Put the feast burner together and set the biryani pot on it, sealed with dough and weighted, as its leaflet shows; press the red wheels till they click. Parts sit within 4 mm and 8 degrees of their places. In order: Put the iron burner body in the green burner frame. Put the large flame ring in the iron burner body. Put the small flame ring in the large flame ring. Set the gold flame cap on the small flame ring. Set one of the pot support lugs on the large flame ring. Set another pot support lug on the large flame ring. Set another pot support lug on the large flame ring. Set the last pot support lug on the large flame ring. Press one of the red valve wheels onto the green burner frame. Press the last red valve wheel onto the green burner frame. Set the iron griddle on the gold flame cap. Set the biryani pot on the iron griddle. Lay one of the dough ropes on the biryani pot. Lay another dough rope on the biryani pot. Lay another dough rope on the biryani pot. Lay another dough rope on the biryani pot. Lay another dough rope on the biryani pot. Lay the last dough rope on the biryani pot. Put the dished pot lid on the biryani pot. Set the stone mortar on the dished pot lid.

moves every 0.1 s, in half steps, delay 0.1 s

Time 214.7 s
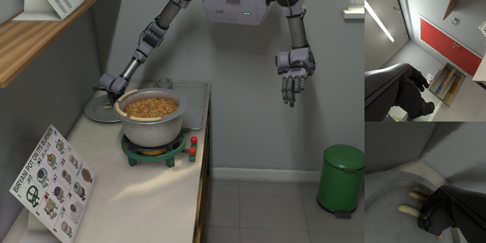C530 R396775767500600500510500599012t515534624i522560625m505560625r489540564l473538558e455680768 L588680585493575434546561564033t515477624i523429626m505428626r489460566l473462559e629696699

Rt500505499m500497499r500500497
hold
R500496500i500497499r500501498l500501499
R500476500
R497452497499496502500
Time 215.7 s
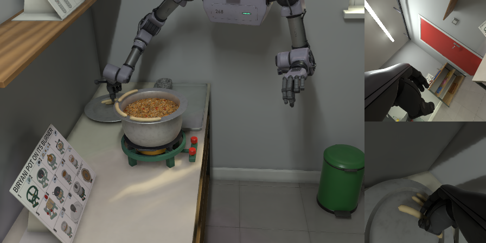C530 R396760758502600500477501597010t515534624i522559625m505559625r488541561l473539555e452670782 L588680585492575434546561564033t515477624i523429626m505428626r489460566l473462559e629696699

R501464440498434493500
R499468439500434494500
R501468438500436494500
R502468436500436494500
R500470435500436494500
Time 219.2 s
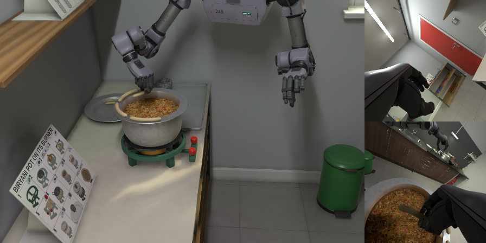C530 R452699657495600499581503442010t515534624i522559625m505559625r488541561l473539555e450682740 L588680585493575434546561564033t515477624i523429626m505428626r489460566l473462559e629696699

hold
hold
B501504500
B503514500
B506529500
R505500497500500500500 B510543500
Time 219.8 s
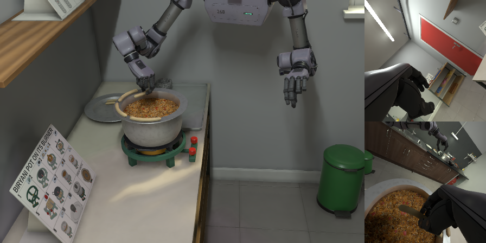C530 R457699654496600499581503442010t515534624i522559625m505559625r488541561l473539555e455682737 L593680582492575434546561564033t515477624i523429626m505428626r489460566l473462559e634696695

B512551500
B512555499
B511553499
B510546500
B508534500
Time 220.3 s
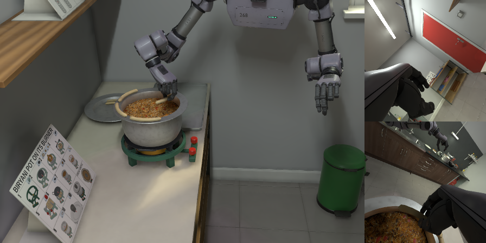C530 R482699638496600499581503442010t515534624i522559625m505559625r488541561l473539555e479682722 L617680566493575434546561564033t515477624i523429626m505428626r489460566l473462559e658696680

B504519500
hold
hold
hold
hold
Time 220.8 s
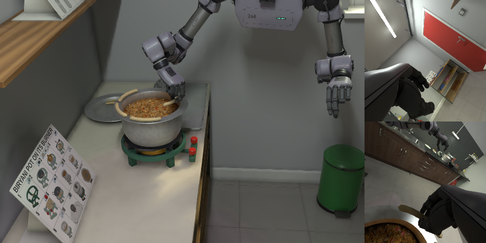C530 R485699636495600499581503442010t515534624i522559625m505559625r488541561l473539555e483682719 L620680564492575434546561564033t515477624i523429626m505428626r489460566l473462559e662696677

hold
hold
hold
hold
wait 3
R502520494500500497500
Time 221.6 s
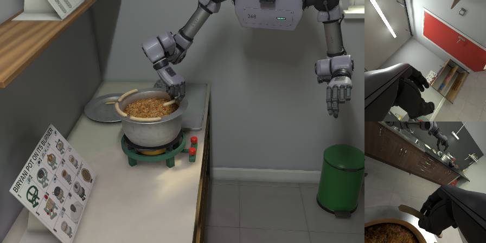C530 R485699635496600499581503442010t515534624i522559625m505559625r488541561l473539555e483682719 L621680563492575434546561564033t515477624i523429626m505428626r489460566l473462559e662696677

R506538490500498494500
R508542488500498494500
R506538490501498496500
R502530494
R501522498t500503499i500498499m500499500
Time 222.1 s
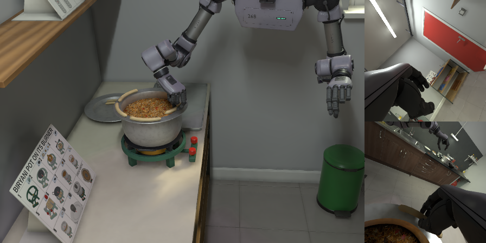C530 R486708633500600499582500443010t515534624i522559625m505559625r488541561l473539555e489686716 L621680564492575434546561564033t515477624i523429626m505428626r489460566l473462559e662696677

R500514500t500501500i500499500
R500508500t500499500i500501500m500501500
hold
Rt500499500i500501500m500501500
Rt500499500i500502500m500501500
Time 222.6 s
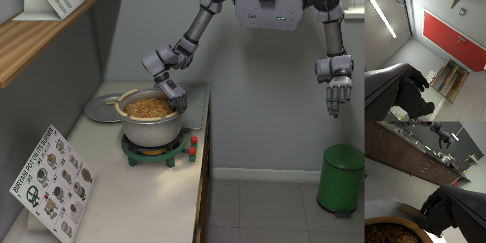C530 R487711633500600499582500443013t515532624i522560625m505560625r488541561l473539555e491687716 L621680563492575434546561564033t515477624i523429626m505428626r489460566l473462559e662696677

Rt500497500i500503500m500503500
Rt500494500i501506500m500506500r500500502l500500501
Rt500495500r500499503l500499503
Rr500499504
Rr500499503l500499502
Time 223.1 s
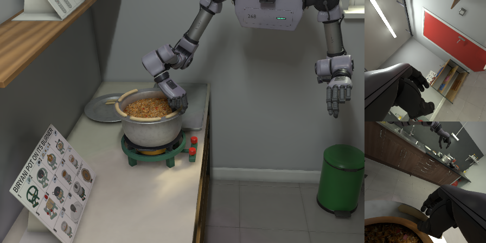C530 R487711633500600500582500443024t514527624i522566625m505565625r489541562l473538557e491687716 L621680563492575434546561564033t515477624i523429626m505428626r489460566l473462559e662696677

R500498500t501500500l500500501
R500488500r500500501l500500501
R500476500
R498468499
R498464499t500502500i500498500m500499500
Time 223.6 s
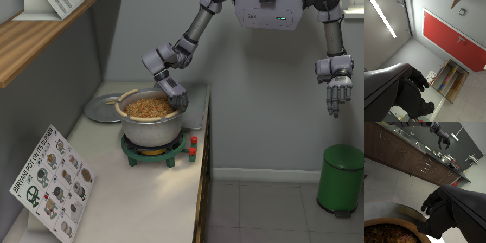C530 R487708633500600499582500443025t515526624i522567625m505566625r489540566l473538559e490687716 L621680563492575434546561564033t515477624i523429626m505428626r489460566l473462559e662696677

R499462502t500504499m500498499
R497464503500502500500t500505499i500497499m500498499r500500498l500500498
R497472503498502499500t500501500i500499500m500499500r500500501l500500501
R499486502498502499500t500499501r500500501l500500501
R499494502
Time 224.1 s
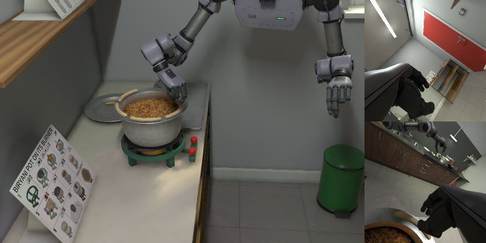C530 R486699633500600499582500442019t515531624i522564625m505565625r489540565l473538558e484683716 L621680563492575434546561564033t515477624i523429626m505428626r489460566l473462559e662696677

Ri500501500
R500500500
hold
B500499499
B500494493
B500486480
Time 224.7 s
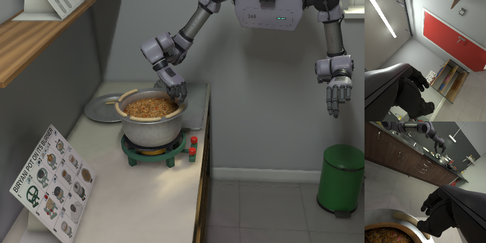C530 R486699634500600499581499442021t515529625i522565625m505565625r489540566l473538560e482682718 L620680563492575434546561564033t515477624i523429626m505428626r489460566l473462559e661696677

B499476465
B499467452
B499460442
B498455434
B498452430
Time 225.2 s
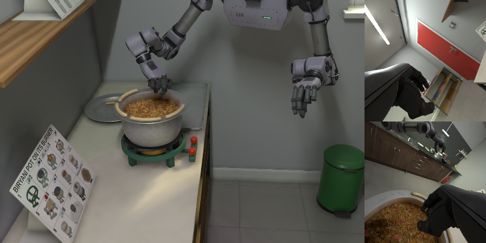C530 R460698659500600499570499429021t515529625i522565625m505565625r489540566l473538560e469682746 L580680567481575436556561555033t515477624i523429626m505428626r489460566l473462559e637696672

B497451428
B497452430
B498454433
B499460442
B499468453
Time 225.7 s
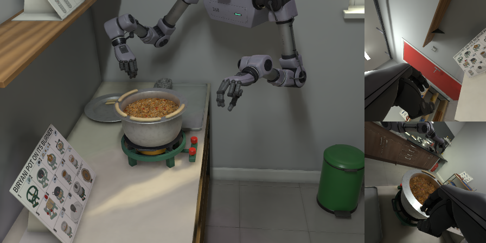C530 R430698703500600499551499414021t515529625i522565625m505565625r489540566l473538560e461682781 L525680585467575443568561540033t515477624i523429626m505428626r489460566l473462559e609696673

B499476464
B499485478
hold
hold
hold
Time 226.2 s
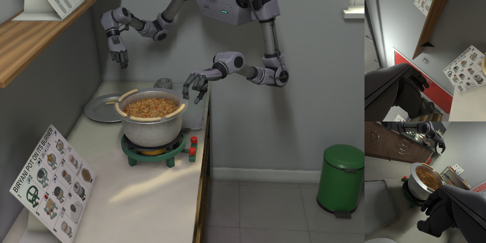C530 R420698727499600499541499409021t515529625i522565625m505565625r489540566l473538560e460682800 L501680598460575447572561532033t515477624i523429626m505428626r489460566l473462559e594696675

hold
hold
R491518513501504498500
R481540529501506498500
R471560544503510497500
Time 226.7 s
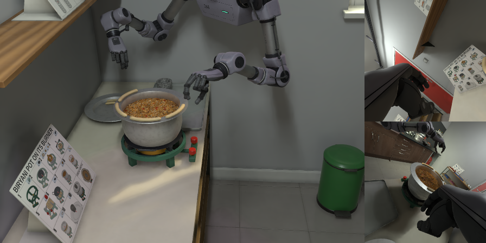C530 R420700727500600499540499408021t515529625i522565625m505565625r489540566l473538560e460682801 L502680597460575447572561532033t515477624i523429626m505428626r489460566l473462559e595696675

R463574553503514497500
R460586560503516497500
R460588566501516498500
R460590569500518500500
R459590570500520500500
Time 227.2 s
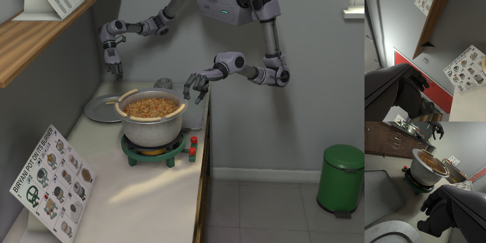C530 R410721742503600501528500404021t515529625i522565625m505565625r489540566l473538560e463678812 L502680598460575447572561532033t515477624i523429626m505428626r489460566l473462559e595696675

R460590571500520500500
R463586571500520500500
R464588574500522503500
R465586572500522503500
R470582569500522503500
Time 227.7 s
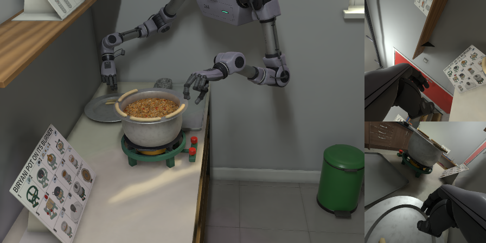C530 R400745761504600500509499400021t515529625i522565625m505565625r489540566l473538560e464676816 L502680598460575447572561532033t515477624i523429626m505428626r489460566l473462559e594696675

R471576565500522506500
R479562553502518507500
R486544538502514504500
R492528522502510501500
R494512510
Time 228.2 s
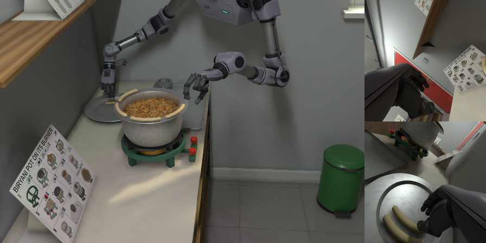C530 R393764777501600499491500400021t515529625i522565625m505565625r489540566l473538560e462678812 L502680598460575447572561532033t515477624i523429626m505428626r489460566l473462559e594696675

hold
R500500500502500501500
hold
hold
hold
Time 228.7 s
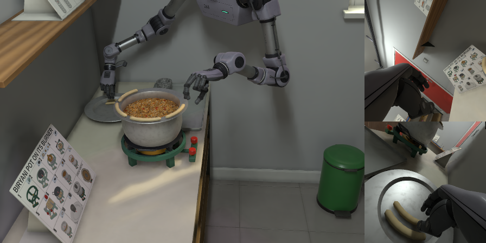C530 R392765779500600500489500401021t515529625i522565625m505565625r489540566l473538560e462678812 L502680598460575447572561532033t515477624i523429626m505428626r489460566l473462559e594696675

R515516497
R529532496
R529540496
R518538497499498502500t500503500i500498500m500499500
R507528498t500506500i500495500m500495500
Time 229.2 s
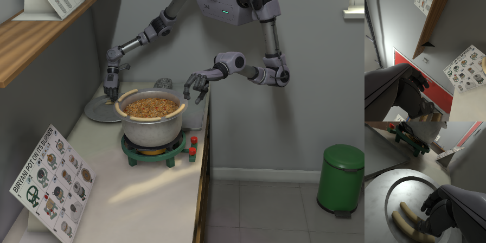C530 R397771778500600500489500401021t515529625i522565625m505565625r489540566l473538560e464680811 L502680598460575447572561532033t515477624i523429626m505428626r489460566l473462559e594696675

R503518500t500506500
Rt500501500i500495500m500495500
R500502500t500502499i500499500m500499500
Rt500506498i500498499m500499499r500500498l500500498
Rr500500497
